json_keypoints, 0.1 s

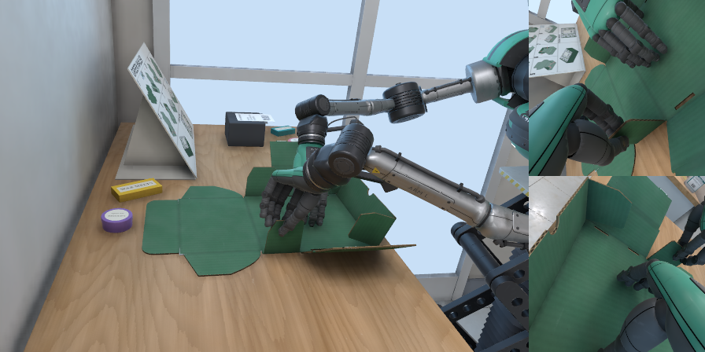R 558 54 15, 1 3 -100, -4 100 3, 96, tips 15 -12 122, 21 105 125, 4 106 125, -12 107 121, -28 104 103. L 634 221 60, 35 8 -93, -23 97 0, 0, tips 15 -38 124, 21 -51 126, 4 -52 126, -12 -48 121, -28 -49 110. Base. Camera 687 891 454, -2 -91 -41, -100 -2 8
{"right": {"points": [556.6, 50.3, 135.0, 560.1, -4.0, 13.3, 555.6, 111.8, 16.7], "thumb": [15.3, -11.5, 122.4], "index": [21.2, 104.8, 124.5], "middle": [4.2, 106.5, 125.2], "ring": [-12.4, 106.8, 121.5], "little": [-27.9, 103.6, 102.7]}, "left": {"points": [591.9, 211.1, 171.9, 631.7, 230.3, 59.8, 636.4, 210.9, 59.9], "thumb": [15.4, -38.1, 124.1], "index": [21.0, -51.4, 125.7], "middle": [3.7, -51.8, 125.7], "ring": [-12.4, -47.5, 121.4], "little": [-27.7, -49.2, 109.7]}, "base": [0.0, 0.0, 0.000]}

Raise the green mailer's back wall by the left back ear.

{"right": {"points": [556.5, 55.5, 113.4, 558.5, -3.7, -6.0, 552.6, 112.2, -7.2], "thumb": [12.3, -6.3, 123.3], "index": [21.6, 106.0, 123.8], "middle": [5.8, 109.5, 127.0], "ring": [-12.4, 107.0, 121.4], "little": [-28.0, 104.6, 102.4]}, "left": {"points": [593.1, 212.5, 171.7, 632.5, 231.5, 59.5, 637.2, 212.0, 59.6], "thumb": [17.4, -57.1, 117.1], "index": [20.0, -39.4, 120.7], "middle": [4.7, -44.8, 122.7], "ring": [-12.4, -47.2, 121.1], "little": [-27.5, -48.8, 109.6]}}
